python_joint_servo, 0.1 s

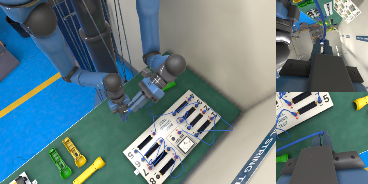R joints -31 -10 134 -18 -103 27, 396 -103 183, 43 -9 -90, -8 -100 6, 11. L joints -14 15 129 57 -100 119, 443 -67 392, 12 -88 -46, 91 -9 40, 12. Torso joints 737. Base. Camera 657 -171 1011, -38 22 -90, 51 86 -1
right.servo_j([-0.541, -0.178, 2.338, -0.309, -1.801, 0.478])
right.gripper.move(0.011)
left.servo_j([-0.249, 0.262, 2.244, 0.993, -1.741, 2.078])
left.gripper.move(0.012)
torso.move(0.737)
base.move(0.000, 0.000, 0.000)

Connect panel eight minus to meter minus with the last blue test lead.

right.servo_j([-0.440, -0.027, 2.360, -0.168, -1.899, 0.279])
right.gripper.move(0.000)
left.servo_j([-0.195, 0.220, 2.276, 0.892, -1.752, 1.778])
left.gripper.move(0.000)
